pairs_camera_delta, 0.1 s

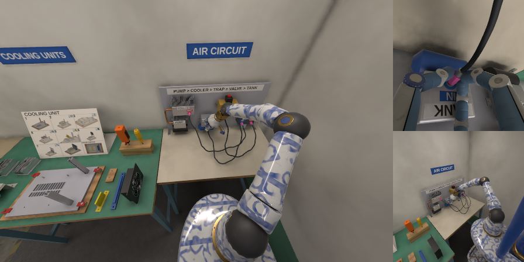R 78 -28 914, -35 34 87, -94 -14 -32, 8, tips 0 -16 146, 7 7 142, -3 9 142. Base. Camera 735, 0 -69 -72

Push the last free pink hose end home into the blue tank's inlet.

position x=-1 y=-4 z=+3 rotation rx=+0.7 ry=-1.0 rz=+0.7 grip=+16 thumb thumb_x=+0 thumb_y=+31 thumb_z=-20 index index_x=-26 index_y=-18 index_z=-24 middle middle_x=+22 middle_y=-21 middle_z=-23 | base forward=+0 left=+0 turn_left=+0.0
